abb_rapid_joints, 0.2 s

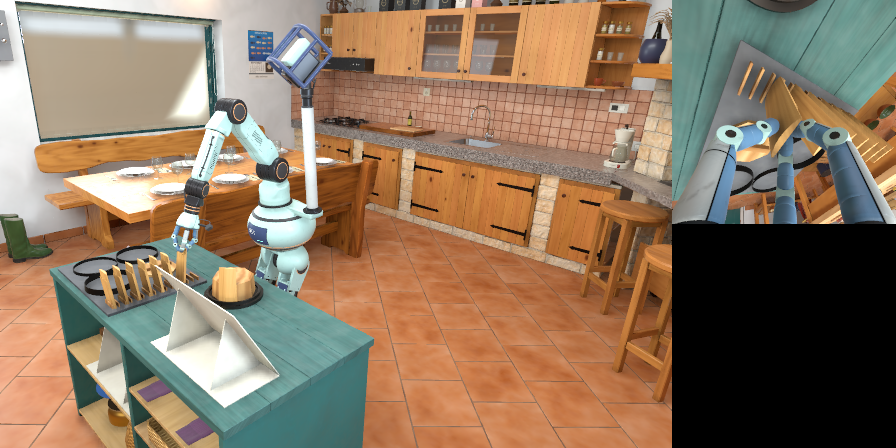R joints -10 30 115 -23 11 32, 516 82 154, 33 0 -94, 94 1 33, 10, tips 0 -15 147, 9 8 145, -9 7 145. Torso joints 311. Base. Camera 1349 1705 897, -69 -65 -34, -69 72 3
MoveAbsJ [-10.5,30.4,115.1,-23.1,11.2,31.7], vmax, fine, tool0;
g_MoveTo 9.6;
Set_thumb [0.0,-14.9,146.8];
Set_index [9.5,7.6,144.9];
Set_middle [-8.5,7.5,145.4];
Set_torso [311.3];
Set_base [0.0,0.0,0.0];

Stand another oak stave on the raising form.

MoveAbsJ [-11.5,26.5,118.4,-20.8,11.7,26.4], vmax, fine, tool0;
g_MoveTo 0.0;
Set_thumb [0.0,-7.7,143.7];
Set_index [4.5,2.6,141.9];
Set_middle [-3.5,2.5,141.4];
Set_base [-0.2,0.0,0.0];
